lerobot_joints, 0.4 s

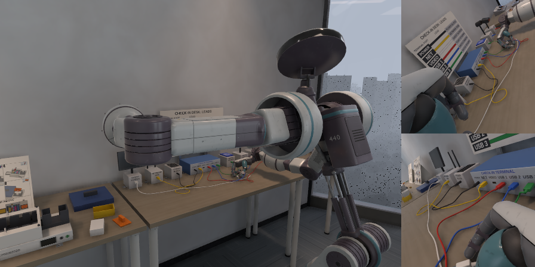R joints 55 29 -17 65 95 -87 -17, 726 -223 822, -52 64 -57, 79 61 -4, 9, tips 21 37 153, 23 79 154, 9 54 93. L joints 91 93 -70 107 -57 52 129, 595 492 1086, 14 -10 -98, -60 78 -17, 9, tips 24 -38 133, 26 -80 135, 9 -54 93. Torso joints 483. Base. Camera -509 935 1425, 81 -56 -18, -57 -82 0
{"right_j1.pos": 55.0, "right_j2.pos": 29.1, "right_j3.pos": -17.1, "right_j4.pos": 64.5, "right_j5.pos": 94.7, "right_j6.pos": -86.5, "right_j7.pos": -16.8, "right_grip.pos": 8, "right_thumb_x.pos": 21.3, "right_thumb_y.pos": 37.3, "right_thumb_z.pos": 153.5, "right_index_x.pos": 23.5, "right_index_y.pos": 79.2, "right_index_z.pos": 154.5, "right_middle_x.pos": 8.5, "right_middle_y.pos": 54.3, "right_middle_z.pos": 93.0, "left_j1.pos": 91.2, "left_j2.pos": 92.8, "left_j3.pos": -69.6, "left_j4.pos": 106.7, "left_j5.pos": -57.3, "left_j6.pos": 52.2, "left_j7.pos": 129.5, "left_grip.pos": 8, "left_thumb_x.pos": 24.3, "left_thumb_y.pos": -37.6, "left_thumb_z.pos": 133.3, "left_index_x.pos": 26.2, "left_index_y.pos": -79.6, "left_index_z.pos": 135.2, "left_middle_x.pos": 8.8, "left_middle_y.pos": -54.4, "left_middle_z.pos": 92.8, "t1.pos": 482.5, "forward.pos": 0.0, "left.pos": 0.0, "turn_left.pos": 0.0}

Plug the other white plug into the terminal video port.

{"right_j1.pos": 55.0, "right_j2.pos": 28.9, "right_j3.pos": -17.2, "right_j4.pos": 63.8, "right_j5.pos": 94.6, "right_j6.pos": -86.4, "right_j7.pos": -17.4, "right_grip.pos": 8, "right_thumb_x.pos": 21.2, "right_thumb_y.pos": 37.4, "right_thumb_z.pos": 153.5, "right_index_x.pos": 23.3, "right_index_y.pos": 79.6, "right_index_z.pos": 154.7, "right_middle_x.pos": 8.5, "right_middle_y.pos": 54.3, "right_middle_z.pos": 92.8, "left_j1.pos": 91.2, "left_j2.pos": 92.8, "left_j3.pos": -69.6, "left_j4.pos": 106.7, "left_j5.pos": -57.3, "left_j6.pos": 52.2, "left_j7.pos": 129.5, "left_grip.pos": 8, "left_thumb_x.pos": 24.4, "left_thumb_y.pos": -37.0, "left_thumb_z.pos": 133.5, "left_index_x.pos": 25.7, "left_index_y.pos": -80.0, "left_index_z.pos": 135.0, "left_middle_x.pos": 8.8, "left_middle_y.pos": -54.4, "left_middle_z.pos": 92.9, "t1.pos": 482.5, "forward.pos": 0.0, "left.pos": 0.1, "turn_left.pos": 0.0}
